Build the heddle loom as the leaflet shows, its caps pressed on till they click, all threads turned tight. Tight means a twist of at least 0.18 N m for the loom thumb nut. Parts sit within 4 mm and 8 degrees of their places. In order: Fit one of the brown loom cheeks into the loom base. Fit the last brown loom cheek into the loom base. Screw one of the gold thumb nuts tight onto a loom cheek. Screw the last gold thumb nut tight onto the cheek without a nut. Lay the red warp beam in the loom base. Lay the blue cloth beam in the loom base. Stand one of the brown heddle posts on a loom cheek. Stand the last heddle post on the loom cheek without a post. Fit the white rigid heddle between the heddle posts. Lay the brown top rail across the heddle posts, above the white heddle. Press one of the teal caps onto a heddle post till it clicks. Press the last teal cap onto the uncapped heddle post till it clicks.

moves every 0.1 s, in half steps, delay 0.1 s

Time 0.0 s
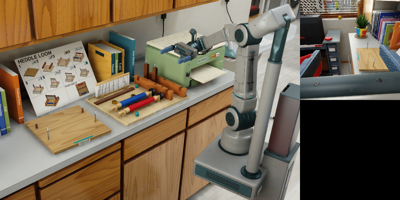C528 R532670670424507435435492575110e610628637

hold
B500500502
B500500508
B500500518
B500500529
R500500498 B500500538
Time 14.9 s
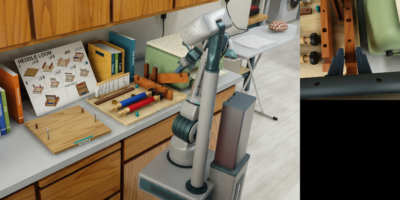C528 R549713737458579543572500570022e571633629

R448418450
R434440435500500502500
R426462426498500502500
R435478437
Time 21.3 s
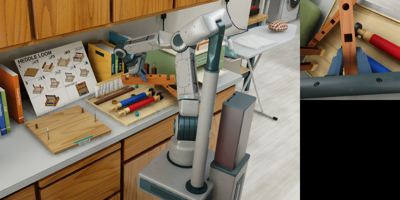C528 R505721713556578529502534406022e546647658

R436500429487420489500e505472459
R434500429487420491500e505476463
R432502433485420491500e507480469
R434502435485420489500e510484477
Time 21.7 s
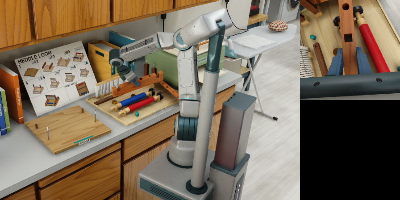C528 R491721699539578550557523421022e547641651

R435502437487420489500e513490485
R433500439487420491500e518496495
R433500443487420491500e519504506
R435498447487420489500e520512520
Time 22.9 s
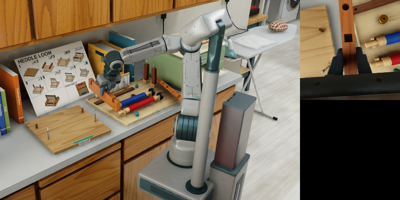C528 R453722669476591533578499562022e553654668

R500498498500498500500
hold
hold
R483502485
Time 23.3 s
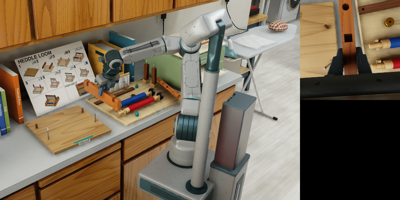C528 R453722669475591532577499564022e553655668

R463502469
R448504458
R450504458
R455502464e445500493
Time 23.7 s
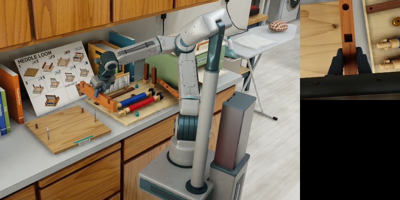C528 R445723663475591532577498564022e542653666

R463504469e455504496
R478512482
R493520493
R502526500
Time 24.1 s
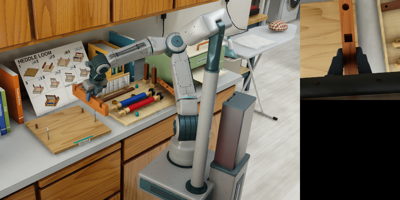C528 R439725658475591532577498564022e536654665

R502528500
R500526500
R500524500
R502514500
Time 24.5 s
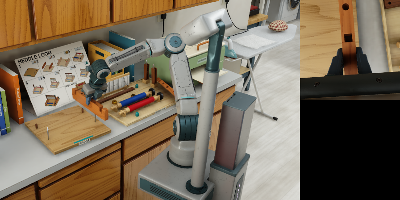C528 R439730658475591532577499564022e535655666

hold
hold
R500504500
R500502502
R500500500502500500500
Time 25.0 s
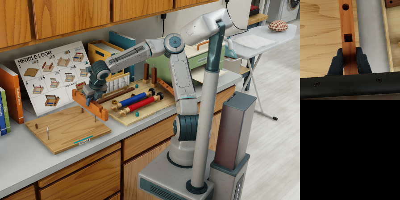C528 R439730658475591532577499564022e534655666

hold
R500500498
hold
R502502498
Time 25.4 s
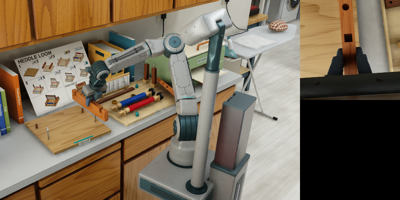C528 R439730658475591533577498564022e534655666

R504502498
hold
R504502500
R504502502
hold
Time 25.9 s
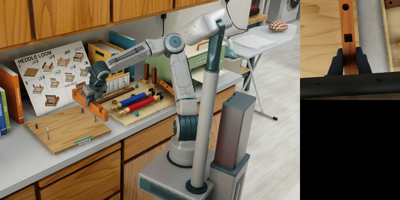C528 R439730658474591533577499564022e535655666

R502502502
hold
R500502502
R500504502
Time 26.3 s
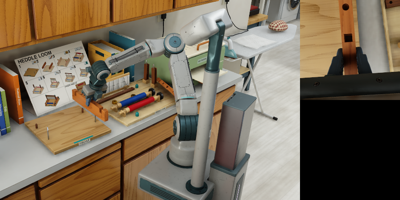C528 R439730658475591533577498564022e535655666

R500506500
R502508500
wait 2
R500504502
R498500502
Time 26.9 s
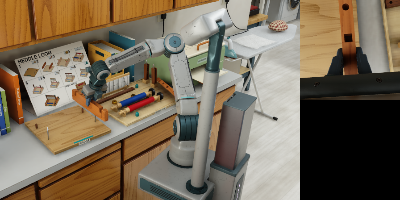C528 R439730658475591532577498564022e534655666

R498500500
R498500498e496504504
R500500496
R502500496
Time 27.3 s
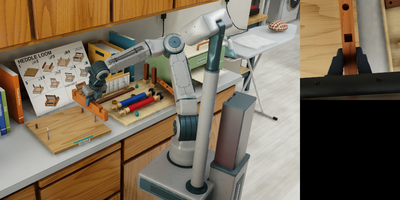C528 R439730658475591533577498564022e534655667

R504500496
R506500498
R506502500
R506502501
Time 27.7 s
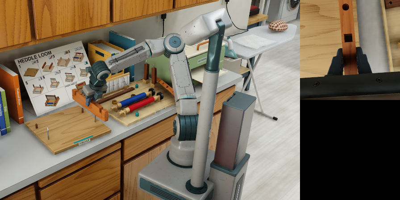C528 R439730658474591533577499564022e535655666

hold
R504502504
R502502504
R498502502
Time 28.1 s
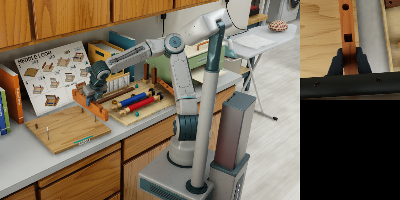C528 R439731658475591533577499564022e535656667

R496498500
R496498498
R500500498
R504504498
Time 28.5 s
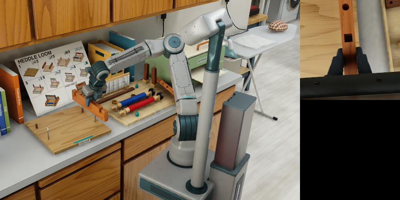C528 R439731658475591533577498564022e534656667

R504504498
hold
hold
R500514500
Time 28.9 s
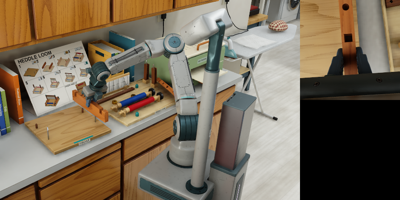C528 R439732658475591533577498564022e534656667

R500530500
R500538498
R500538498
R502536500
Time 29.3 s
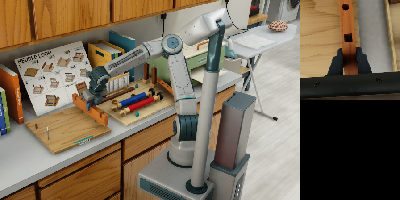C528 R439739658475591533577498564022e532657668

R502534500e491518513
R502520500
hold
hold
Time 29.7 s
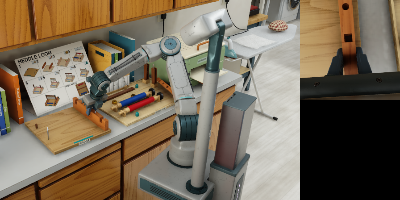C528 R439743658474591533577498564022e531659669

R500502500498500498518
hold
hold
hold
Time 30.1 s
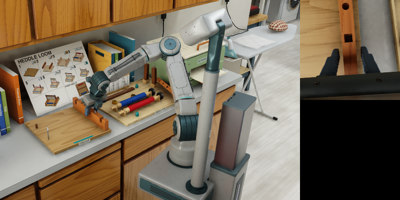C528 R439743658475591533577498564040e530660669

hold
hold
R500476500
R504452502
R521438514504502498500
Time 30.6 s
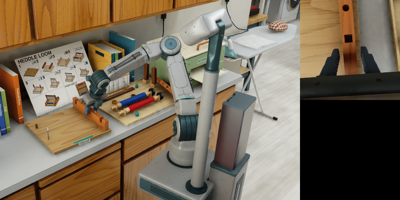C528 R439739658475591532577498564040e532658668

R543442529507504491500
R566458547511504487500e557474485
R585478557513504485500e565480491
R594492564513504485500e569482488
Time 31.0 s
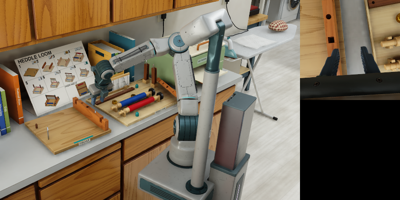C528 R452730667483590539578488562040e544652665

R596496564513506485503e567482484
R594498562513506485500e565484483
R594498562513506485500e561488483
R594498562513504485500e559490481
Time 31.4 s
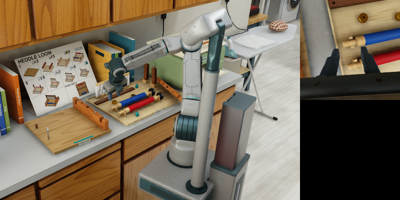C528 R471729680494588547578474557040e557649662

R594498562515504483500e558490479
R596498562515506483500e554492477
R594498564513506485500
R594498564513506485500
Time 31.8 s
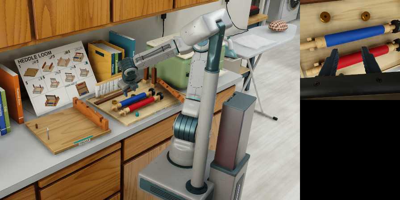C528 R491729693506583555576461551043e569648657

R594498562513506485500
R593498560513504485500e546498478
R594500562513504485503e545502482
R596504562513506485500e539502483
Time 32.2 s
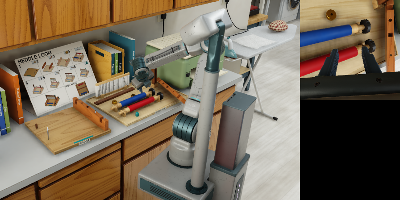C528 R510729705516577562573448545046e579647653

R594506562515506483500e531502483
R591508561515506483500e527504488
R589514559515506485500e524506496
R574524550513504487500e517510507
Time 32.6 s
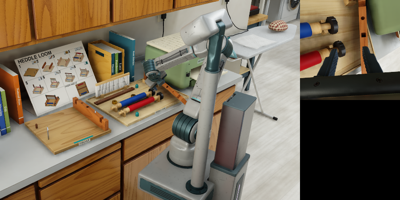C528 R530730718527568568568436536046e586648650

R553530536509502489500e507514515
R528522518505502494500e501510514
Re499504506
hold
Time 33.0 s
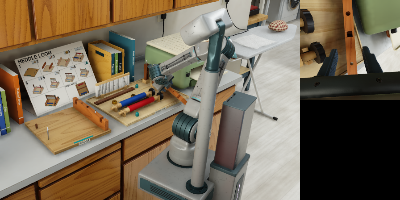C528 R537734723532563571565431532046e587650652

hold
hold
hold
R505514518
R513528535
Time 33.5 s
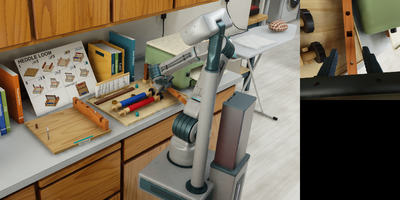C528 R537735724532563571565431532046e587651653

R518536543500498502500e515532531
R517532537e516532527
R514526529e512528523
R510524525e508522519
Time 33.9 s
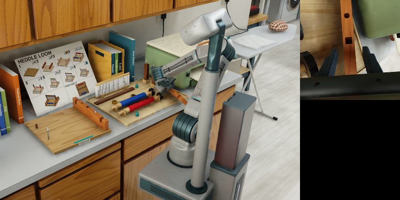C528 R541742732531563571565432533046e589657659

R505516516
hold
hold
hold
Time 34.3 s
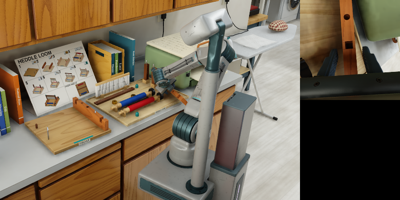C528 R541744734530563571565432533046e590658661

R502500500500500500460
R500500500500500500460
R500500500500500500472
hold
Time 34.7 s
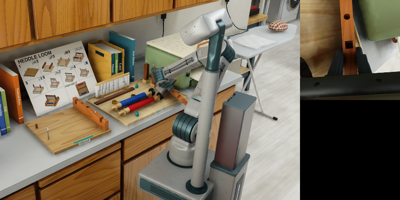C528 R541744734530563571565432533022e590658661

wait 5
R513482487
R522466472
R515450459e509458441
R492446453e497460446
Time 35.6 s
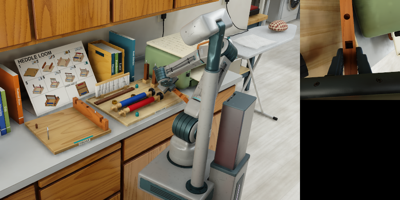C528 R544738729530564571566432533022e592653653

R460444449498500502500e480460455
R433444443498498504500e465460467
R419446443498498504500e458464475
R417450443498498504500e456470480
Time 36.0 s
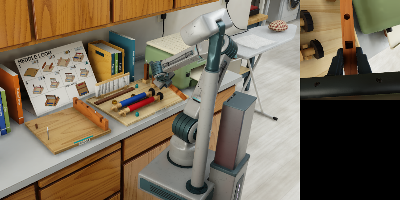C528 R533727718528565570567434534022e586645645

R417454443496498504500e456476484
R415458441497498506500e457478488
R411464439497498508500e455482494
R410472437495496508500
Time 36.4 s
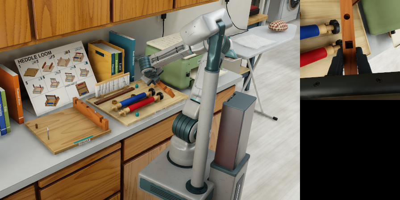C528 R515719705525568569569438536022e577640642

R410478437495496508500
R408482435493496511500
R406488436493496511500
R408492435493496511500
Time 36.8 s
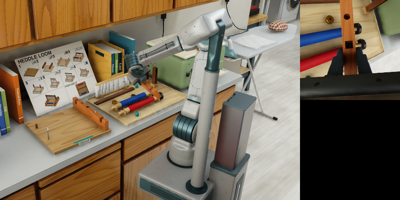C528 R496715692518573566572445541022e566638642

R408494435493494511500
R408496433493494513500e442498507
R408498435493496513500e441502509
R408502435493496513500e439504509
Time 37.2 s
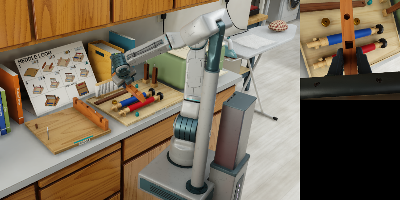C528 R478714679510577563575453546022e554637643

R406500434491494513500e437506509
R406500434491494513500e437510511
R406502436491494515500e435514513
R406502436493494515500e433518514
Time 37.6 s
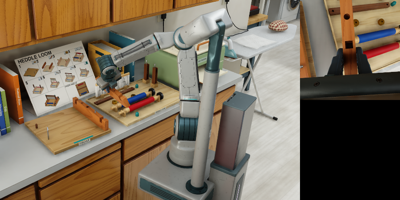C528 R458715665500581559578463551022e540639645

R408502433493494515500e431520514
R408504433491496515500
R408506433489494515500
R406506434489494515500
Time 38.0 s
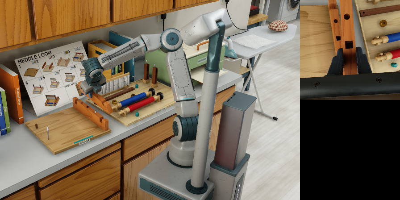C528 R439716652489584554579474556022e525643647

R408508433491494517500e430532504
R406508434491494517500e430534504
R408510433489492517500
R410510435487492517500
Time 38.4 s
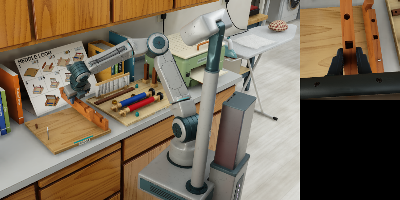C528 R419718638477585547578488561022e510650647

R421510442489494517500
R436508455493496515500e455526494
R464504475497496508500e474518498
R487500491498498504500
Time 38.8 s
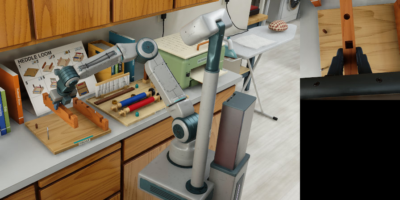C528 R406720628468585541577498564022e501655645

hold
hold
hold
hold
R502498502
